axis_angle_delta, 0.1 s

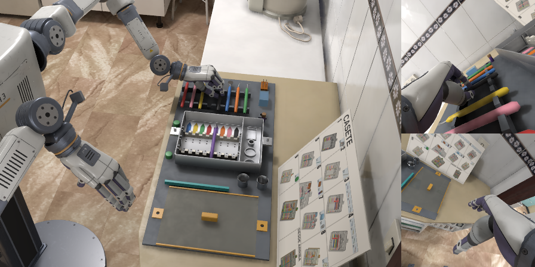R 450 -150 268, 0 0 -100, 100 0 0, 96, tips 15 -12 123, 21 106 124, 4 106 125, -13 107 122, -28 104 102. L 505 514 32, 62 13 -78, -76 -16 -63, 0, tips 15 -37 124, 16 -57 125, 7 -44 72, -10 -40 64, -22 -39 57. Base. Camera 840 -688 1078, -22 67 -71, 94 33 2

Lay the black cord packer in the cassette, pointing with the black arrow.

right position: 0.0 0.0 0.0
left position: 0.1 -0.3 2.1; gripper: 0.0; thumb: 0.1 -1.1 -0.4; index: 0.2 1.0 -0.3; middle: 0.0 0.0 -0.3; ring: 0.0 0.0 -0.3; little: 0.1 -0.1 -0.2
base: 0.0 0.0 0.0
